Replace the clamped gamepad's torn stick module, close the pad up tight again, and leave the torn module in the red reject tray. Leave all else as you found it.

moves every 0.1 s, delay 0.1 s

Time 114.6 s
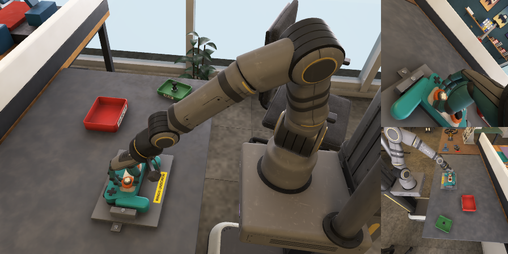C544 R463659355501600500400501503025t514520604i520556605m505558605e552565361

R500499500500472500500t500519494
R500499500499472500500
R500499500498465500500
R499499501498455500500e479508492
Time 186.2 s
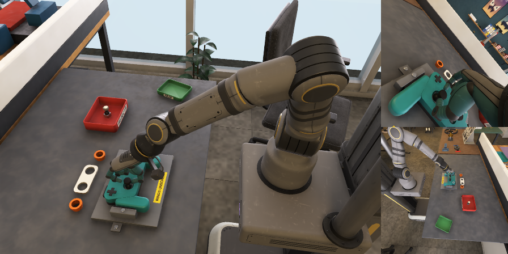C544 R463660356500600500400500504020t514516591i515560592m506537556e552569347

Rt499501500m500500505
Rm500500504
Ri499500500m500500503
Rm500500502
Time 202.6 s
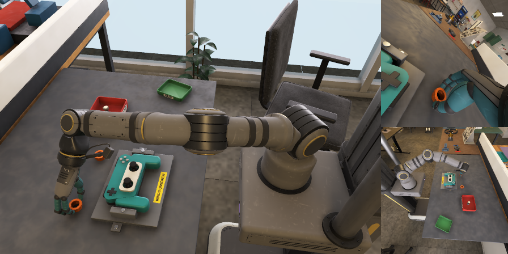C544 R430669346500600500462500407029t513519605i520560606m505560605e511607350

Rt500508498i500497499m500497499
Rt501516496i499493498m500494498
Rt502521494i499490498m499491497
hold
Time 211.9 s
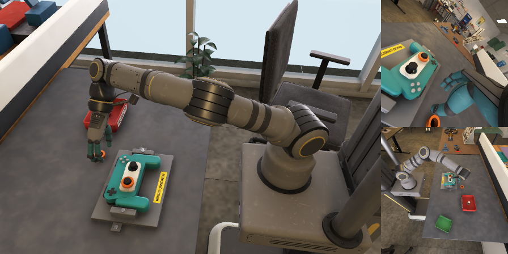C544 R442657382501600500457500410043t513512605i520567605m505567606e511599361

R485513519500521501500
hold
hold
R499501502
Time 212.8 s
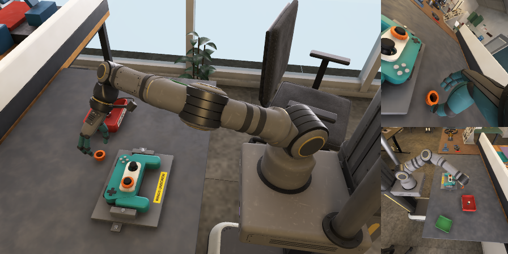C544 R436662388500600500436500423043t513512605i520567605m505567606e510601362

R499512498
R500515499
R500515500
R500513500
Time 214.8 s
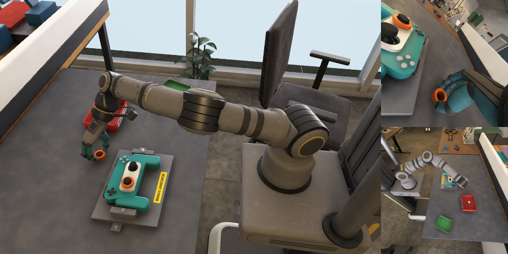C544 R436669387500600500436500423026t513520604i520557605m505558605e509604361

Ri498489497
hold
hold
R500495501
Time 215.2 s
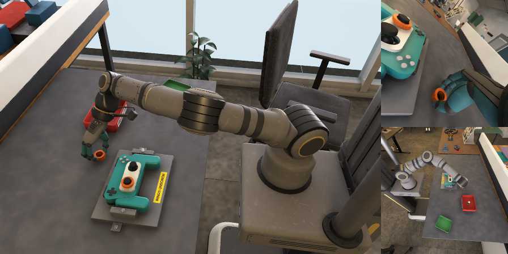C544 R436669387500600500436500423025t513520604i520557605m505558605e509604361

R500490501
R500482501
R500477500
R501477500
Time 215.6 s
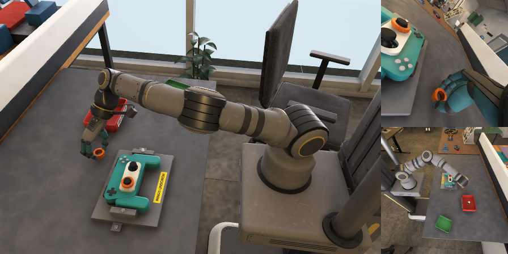C544 R436665387500600500436500423025t513520604i520557605m505558605e510602361

R501480500
R501487501
R500493501
hold
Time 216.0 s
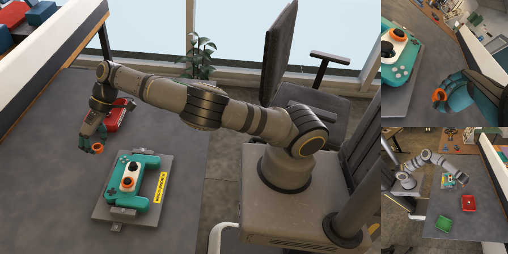C544 R436660387500600500436500423025t513520604i520557605m505558605e510600361

hold
hold
R500492500
R502484499500499500500
R511475494500496500500
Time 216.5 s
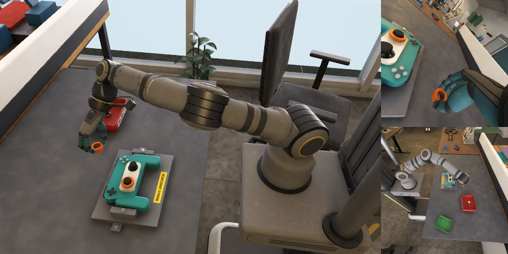C544 R436659387500600500436500423025t513520604i520557605m505558605e511600361

R522472487500491500500
R539477476500483500500
R553484467500477500500
R562493462500473500500
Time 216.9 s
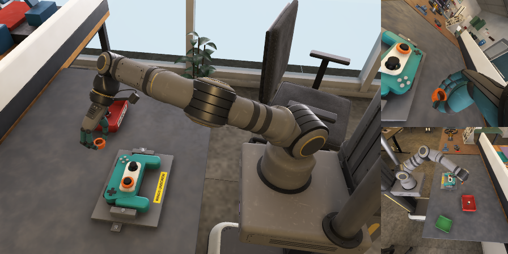C544 R443652383499600500445500417025t513520604i520557605m505557605e516592356

R563498462500472499500
R553502468500476499500
R540504476500482499500
R525504485500489499500
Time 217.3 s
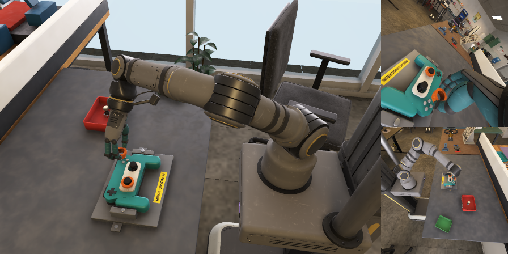C544 R461651372499600500469500405025t513520604i520557605m505557605e524585348

hold
hold
hold
hold
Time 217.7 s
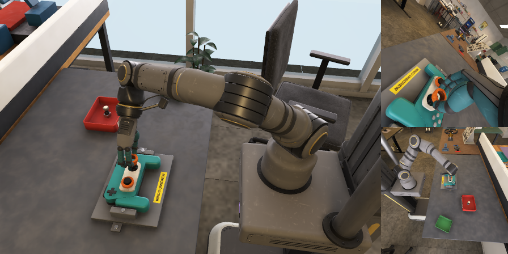C544 R465652369499600500475500403025t513520604i520557605m505557605e526584347

hold
R500502501
R500504501
R500508501499498500500
R499510501500497500500
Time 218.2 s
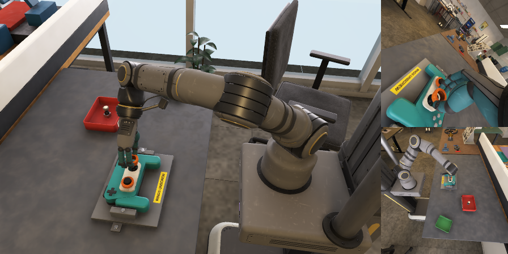C544 R465653369500600500475500403025t513520604i520557605m505557605e526584347

R498510501500495500500
R498509500500495500500
R499507500500494500500
R499506501500493500500
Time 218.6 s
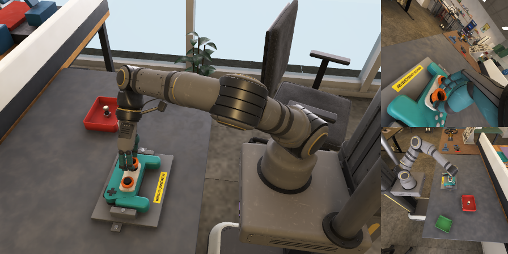C544 R465656369500600500480500402025t513520604i520557605m505557605e524586347

R499505501500488500500
R499504501500483500500
R499502501500479500500
R500501501500476500500
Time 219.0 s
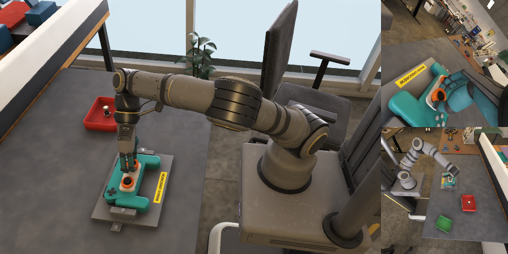C544 R465657369500600500493500400025t513520604i520557605m505557605e521589349

R500501501500475500500
R500501501500475500500
R500501501500475500500
R499501501500476500500
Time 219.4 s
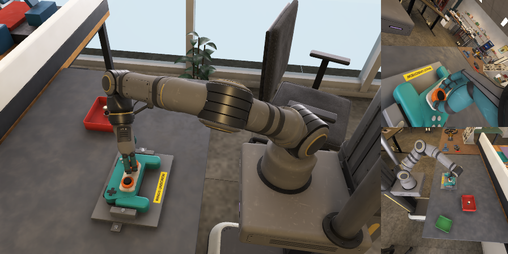C544 R465658369500600500519500402025t513520604i520557605m505557605e518592351

R500502501500478500500
R501502501500482500500
R502502501499488500500
R502502501
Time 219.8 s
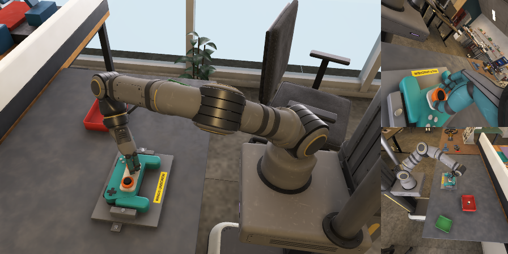C544 R465658369500600500540500408025t513520604i520557605m505557605e516594352

R501502500
R500502500500499500500
R500502501
hold
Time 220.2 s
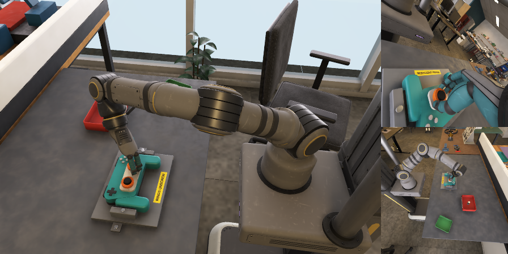C544 R465659369500600500543500410025t513520604i521557605m505557605e516595352

hold
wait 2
R500500501500516500500
R500500501500533500500
R500500500500555500500
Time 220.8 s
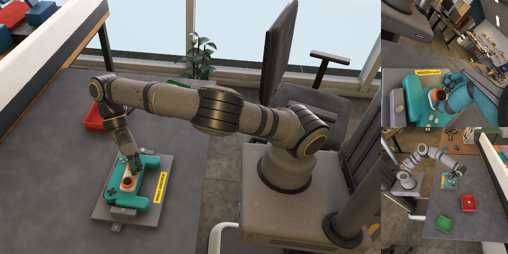C544 R465659369500600500538500407025t513520604i521557605m505557605e517593351

R500500500500569500500
R500500500500578500500
R500500500499582500500e545474466
R501500500499584500500
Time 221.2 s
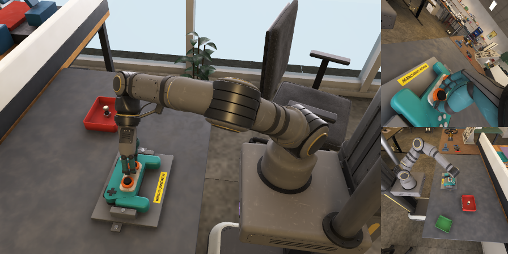C544 R465659369499600501469501405025t513519604i521557605m505557605e527585344

R501500500499585500500
R501500500499585500500e557501448
R501500500500584500500
R501500500500581501500e547534442
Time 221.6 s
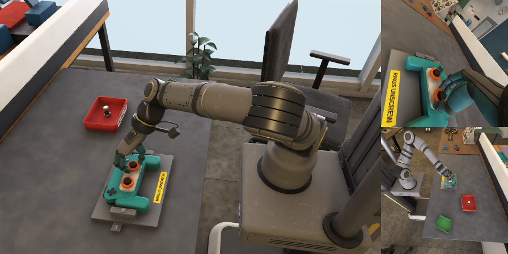C544 R465659369501600500407501464025t511520604i520557605m505557605e543583330

R500500500501577501500t505521494i498491498m500490496
R500500500501573502500
R499500499502571502500e511580455
R499501499502572501500t504519494i498488497e497575469
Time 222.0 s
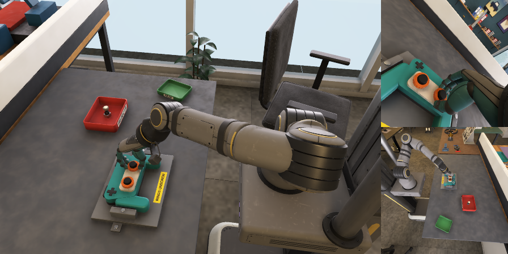C544 R465659369501600499410502543025t512521604i521558605m505559605e552599314

R499501499502576500500e483551487
R499501500502581499500e468521505
R499501500502584499500e455497520
R499501500503585499500e445484533
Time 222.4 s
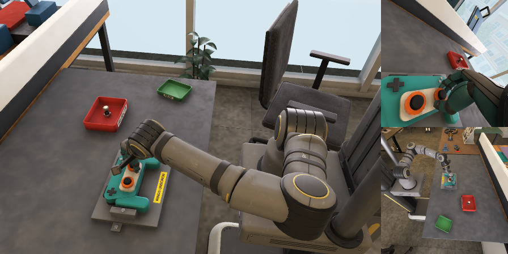C544 R465659369500600498467502594025t512521604i521558605m505559605e545610312

R500501501502586499500e439482544
R500501501502583499500e437485552
R499501501501575499500e443488555
R499500500500562498500t503512497i498492498m500492498
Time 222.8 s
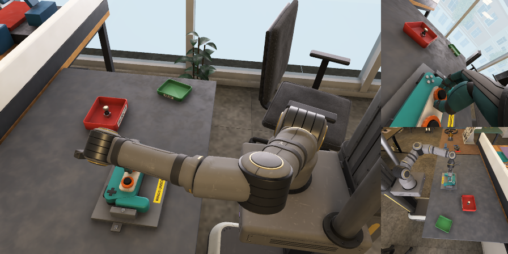C544 R465659369499600500552501585025t512521604i521558605m505559605e527605325

R500500500500541498500t500503500i500498500m500498500
R500500500t500499500i500501500m500501500
Rt500499500i500501500m500501500
Rt500498500i500502500m500502500
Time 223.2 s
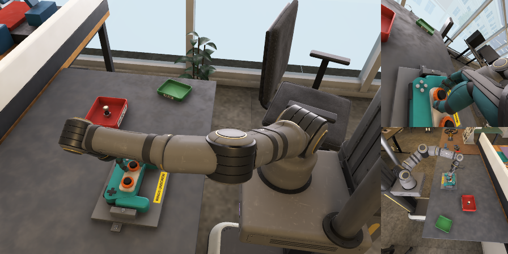C544 R465659369500600501584500555028t512519604i522560606m505560605e520605333

Rt500498500i500502500m500502500
Rt500494500i499506500m500506500
R500500501t500495500
Ri498504499
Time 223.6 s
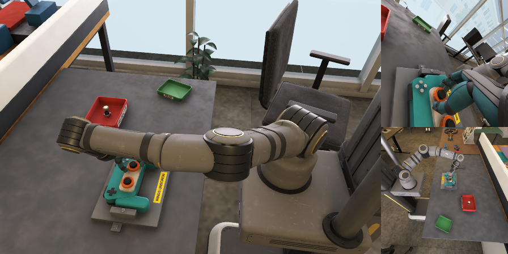C544 R465659369500600501584499554036t512516604i521564606m505564605e520605333

Rt501499500i499500500m500501500
R500500501500495500500m500498500
R500499501500481500500i500499500
R500499500499463501500e526485479
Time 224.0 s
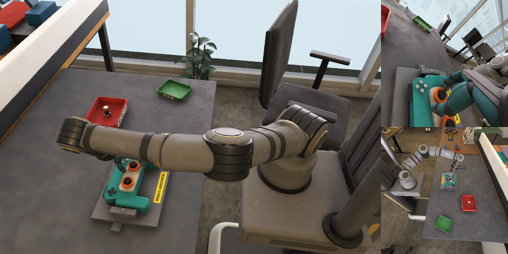C544 R465659369501600500583499556039t513514604i520565606m505566605e521605333

R500499500499444500500
R501499500500429500500
R501498500501420500500e562460476
R501498500501416500500
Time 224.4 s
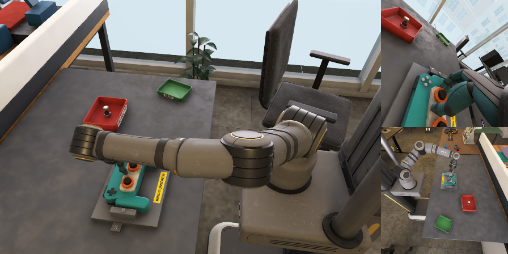C544 R465659369500600499541501591039t513514604i520565605m505565606e534597324

R502499501501415500500
R502500501501415500500
R502501501501414500500
R502502500501419501500
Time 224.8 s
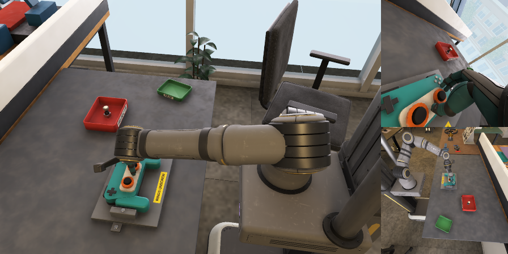C544 R465658369500600499455501589039t513514604i520565605m505565605e550580329

R502502499501434501500
R501501499500451502500
R500500499500463501500
R500499500499469501500
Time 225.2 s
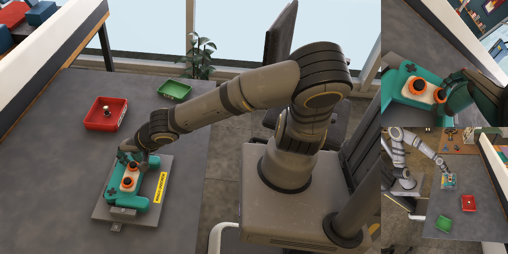C544 R466659369501600500409500541039t513514604i520565605m505565605e553567350

R500499500499472500500
R500498501499473501500
R500497501500474501500
R499497501500475501500
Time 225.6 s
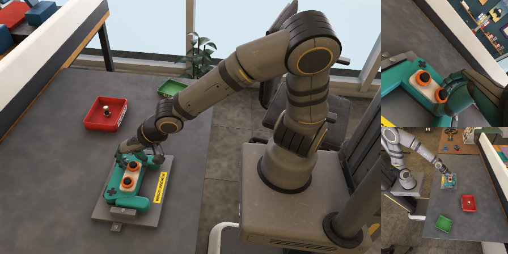C544 R466660369501600500401501512039t513514604i520565605m505565605e553564365

R499497500500476501500
R498498500500476501500
R498498500500476501500
R498498501500476501500
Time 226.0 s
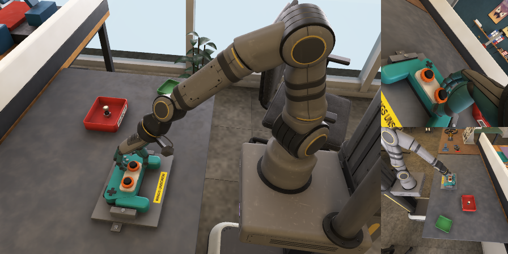C544 R466659369500600500401500487039t513514604i520565605m505565605e552564367

R499499501500476501500e489504497
R500500501499463500500e479508490
R499500501499446500500e462517479
R499500501500430500500e444530470
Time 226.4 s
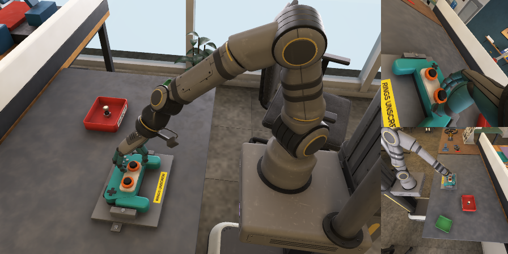C544 R466659369500600500409500458039t513514604i520565605m505565605e546566365

R498499502500421501500e433545465
R499499501500416501500e429558464
R501499501500415500500e435563475
R502500500499420499500
